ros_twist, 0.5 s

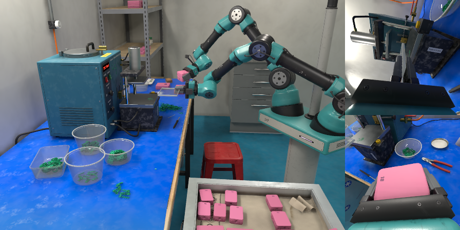R 441 -683 207, 91 -6 -42, -6 -100 1, 81. L 600 -440 205, 83 -56 0, 0 0 -100, 8. Camera 1346 1050 710, -40 -84 -37, -90 44 -2

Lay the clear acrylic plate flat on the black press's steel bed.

right_twist: {linear: {x: 0.000, y: 0.000, z: 0.000}, angular: {x: 0.00, y: 0.00, z: 0.00}}
right_gripper: {position: 0.076}
left_twist: {linear: {x: -0.006, y: -0.029, z: 0.013}, angular: {x: 0.00, y: 0.00, z: 0.05}}
left_gripper: {position: 0.000}
